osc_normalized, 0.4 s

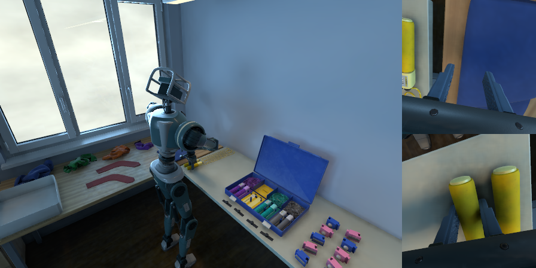R 280 141 13, 1 1 -100, 5 100 1, 30. L 289 329 106, -1 0 -100, 6 100 0, 45. Base. Camera -543 -1106 1064, 54 72 -44, 80 -60 -1

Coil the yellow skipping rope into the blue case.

[0.042, -0.062, 0.231, -0.008, -0.008, 0.055, 1.00, 0.000, 0.000, 0.000, 0.000, 0.000, 0.000, 0.17, 0.000, 0.000, 0.000]
